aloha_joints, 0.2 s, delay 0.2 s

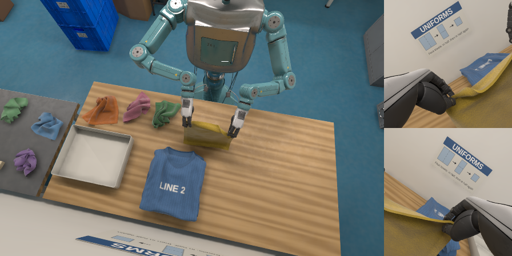R joints 80 32 -81 108 21 -76 86, 587 -78 1019, 35 13 -93, 94 -7 34, 0, tips 15 46 122, 22 56 125, 3 55 123. L joints 49 31 -44 111 14 -73 58, 588 132 998, 34 -19 -92, -94 -6 -34, 0, tips 17 -43 123, 21 -58 126, 3 -58 125. Torso joints 321. Base. Camera 980 18 1982, -36 -8 -93, -19 98 -1
[0.851, 0.536, -0.775, 1.937, 0.248, -1.278, 1.011, 0.00, 0.017, -0.043, 0.123, 0.021, -0.058, 0.126, 0.003, -0.058, 0.125, 1.397, 0.551, -1.418, 1.894, 0.373, -1.331, 1.499, 0.00, 0.015, 0.046, 0.122, 0.022, 0.056, 0.125, 0.003, 0.055, 0.123, 0.321, 0.000, 0.000, 0.000]

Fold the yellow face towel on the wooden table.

[0.733, 0.586, -0.789, 2.063, 0.177, -1.289, 1.059, 0.00, 0.021, -0.078, 0.102, 0.019, -0.029, 0.111, 0.005, -0.044, 0.118, 1.336, 0.588, -1.469, 2.023, 0.290, -1.387, 1.581, 0.00, 0.020, 0.078, 0.102, 0.019, 0.031, 0.112, 0.004, 0.045, 0.119, 0.321, 0.000, 0.000, 0.000]
